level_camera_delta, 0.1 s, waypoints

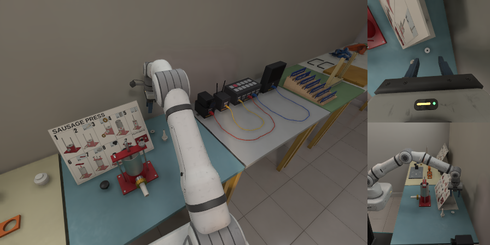R -193 580 758, -18 98 -3, -32 -3 95, 50. Base. Camera 775, 0 67 74, 100 0 0

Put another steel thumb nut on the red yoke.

R500557498494473502500 B500500500
